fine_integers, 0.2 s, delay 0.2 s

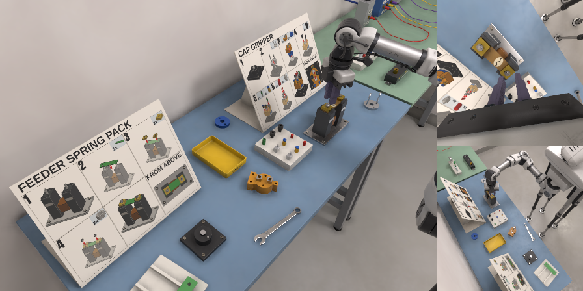R 671 -245 1044, 0 0 -100, -86 51 0, 22. Base. Camera 305 697 1736, 48 -53 -69, -74 -67 0
67125,-24543,104410,-15492,27289,15,2200,0,0,0

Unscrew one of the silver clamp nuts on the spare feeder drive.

67446,-25057,101318,-15497,27270,-16,2200,0,3,0
